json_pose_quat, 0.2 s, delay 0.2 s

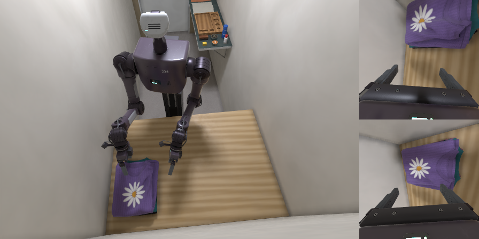R 600 -113 1104, 43 9 -90, -87 -21 -44, 110. L 551 107 997, 65 -18 -74, -76 -18 -62, 110. Base. Camera 825 240 2075, -49 -10 -87, -15 99 -3
{"right": {"position": [0.600, -0.113, 1.104], "rotation": [0.174, -0.764, 0.604, -0.142], "gripper": 0.110}, "left": {"position": [0.551, 0.107, 0.997], "rotation": [0.160, -0.698, 0.619, -0.324], "gripper": 0.110}, "base": [0.000, 0.000, 0.000]}

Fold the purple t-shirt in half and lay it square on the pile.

{"right": {"position": [0.603, -0.109, 1.106], "rotation": [0.172, -0.765, 0.606, -0.135]}, "left": {"position": [0.554, 0.110, 0.998], "rotation": [0.156, -0.699, 0.620, -0.321]}}
